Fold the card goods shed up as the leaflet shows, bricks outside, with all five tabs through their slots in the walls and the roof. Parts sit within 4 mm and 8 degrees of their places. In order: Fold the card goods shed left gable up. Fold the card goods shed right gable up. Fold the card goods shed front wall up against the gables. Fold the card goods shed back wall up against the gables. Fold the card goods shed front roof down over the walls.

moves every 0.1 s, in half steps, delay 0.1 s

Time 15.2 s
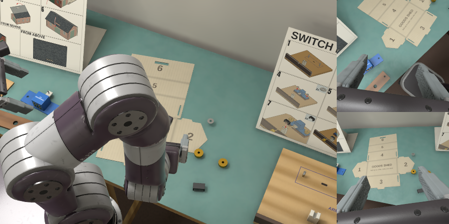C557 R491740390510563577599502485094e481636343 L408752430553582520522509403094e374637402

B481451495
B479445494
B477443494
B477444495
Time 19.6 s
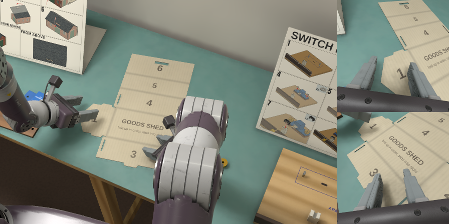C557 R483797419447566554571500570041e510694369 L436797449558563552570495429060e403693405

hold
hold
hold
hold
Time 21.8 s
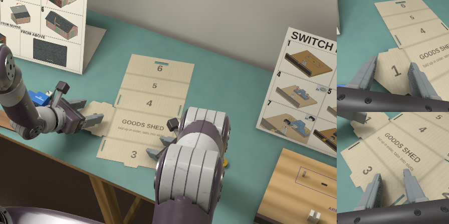C557 R485801420447564555571499570041e511699367 L440796446554563556570503429062e409691403

L528474489503502503500
L507500496490504491500
L484528504477504479500
L474544509472502473500
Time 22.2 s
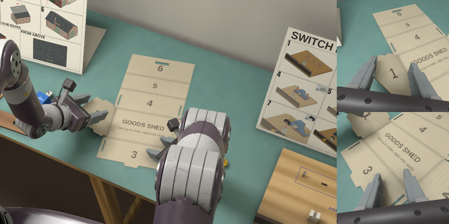C557 R486801420447564555571499570041e511699367 L443791445552562558570507429062e412687402

L476544510471502471500
L487530503472502473500
L500512494477500479500
L508484492487500488500
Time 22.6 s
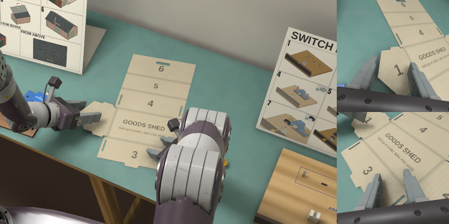C557 R486801420447564555571499570041e511699367 L439800447565561544568479430060e401697405

L514458496
L523446494503500503500
L534448491508500508490
L551454489515500515500
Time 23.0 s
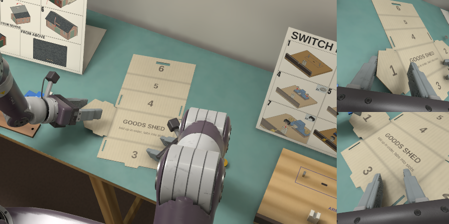C557 R486801420447564555571499570041e511699367 L441793446568560542567472431061e402691405

L567466484518502518500
L579476479515504515500
L584486476510506509500
L582502475505506504500
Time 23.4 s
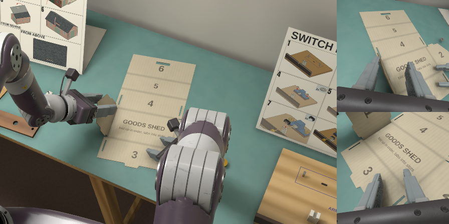C557 R486801420447564555571499570041e511699367 L454785443561562548569488429051e416682401

L575518476502506501500
L564534479
L551542483500504500500
L535546487500504500500
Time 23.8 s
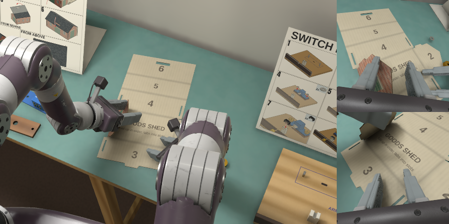C557 R486801420447564555571499570041e511699367 L470789438562563548566491426050e429685398

L523544492500504500500
L512536493
L505526495
L501514496
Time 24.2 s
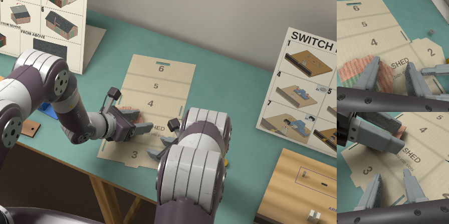C557 R486801420447564555571499570041e511699367 L476798436563563546564491424050e434694398

hold
hold
L500504500
hold
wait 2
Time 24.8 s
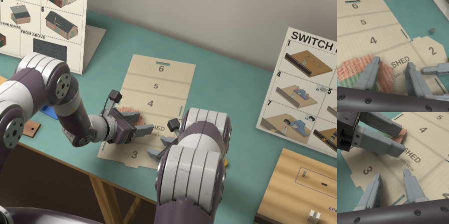C557 R486801420447564555571499570041e511699367 L476799436563562546565492424050e434695398

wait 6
L500502500
L496488501
L491470502
L479450509500498500500
L465442513500496500500
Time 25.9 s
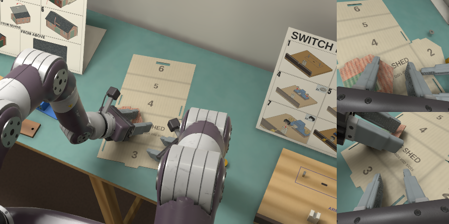C557 R486801420447564555571499570041e511699367 L475795436563563546565491424050e433692398

L448446516500494500500
L436458519
L432476520500496500500
L432490520498496499500
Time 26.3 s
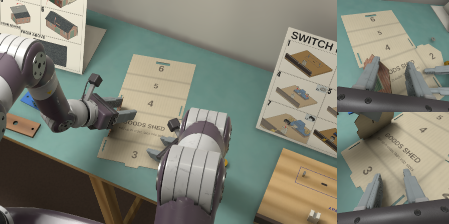C557 R486801420447564555571499570041e511699367 L463785440561563549567491426050e425682398

L441500517497496497500
L454506514495498495500
L475506507495498496500
hold
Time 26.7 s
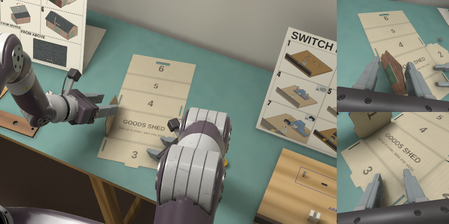C557 R486801420447564555571499570041e511699367 L452785443562562548569488428050e415682401

hold
hold
hold
hold
L501500502
